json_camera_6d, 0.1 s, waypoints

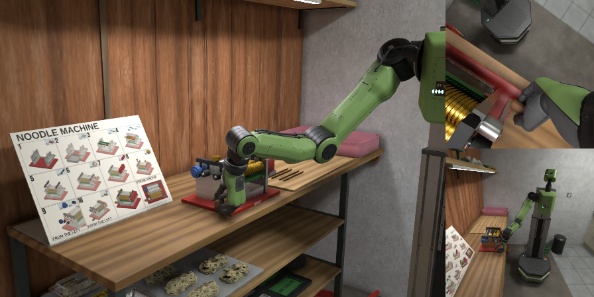R -13 157 1261, -61 44 66, 45 88 -17, 7, tips 15 37 123, 24 60 125, 6 57 124, -10 43 56. Base. Camera 469, 0 -98 -22
{"arm": {"position": [-0.013, 0.157, 1.261], "rotation": [0.654, -0.190, 0.732, 0.450, 0.876, -0.174], "gripper": 0.007, "thumb": [0.015, 0.037, 0.123], "index": [0.024, 0.060, 0.125], "middle": [0.006, 0.057, 0.124], "ring": [-0.010, 0.043, 0.056]}, "base": [0.000, 0.000, 0.000]}

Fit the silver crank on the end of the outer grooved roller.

{"arm": {"position": [-0.011, 0.156, 1.260], "rotation": [0.653, -0.190, 0.733, 0.451, 0.876, -0.175], "gripper": 0.002, "thumb": [0.015, 0.039, 0.122], "index": [0.023, 0.056, 0.124], "middle": [0.006, 0.057, 0.124], "ring": [-0.010, 0.042, 0.056]}, "base": [0.000, 0.000, 0.001]}
